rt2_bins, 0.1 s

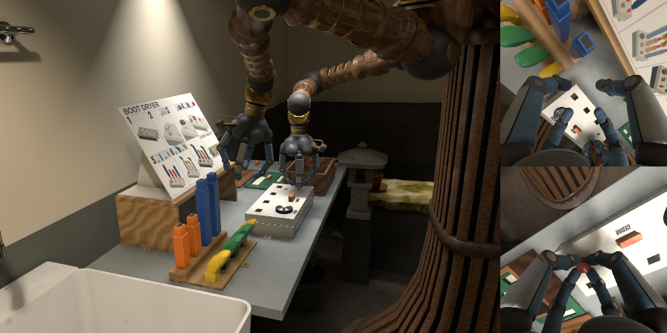R 438 -88 106, 0 0 -100, 98 19 0, 21, tips 0 -21 178, 21 0 178, 0 20 178, -21 0 178. L 574 163 218, 25 -2 -97, 96 8 25, 70, tips 0 45 179, 45 0 179, 0 -45 179, -44 0 179. Base. Camera 237 1239 555, 27 -92 -28, -96 -27 -3

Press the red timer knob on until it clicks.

0 128 128 127 128 128 127 246 128 128 128 128 128 128 128 128 128 128 128 128 128 128 128 128 128 128 164 128 128 128 128 128 128 128 128 128 128 128 128 128 128 128
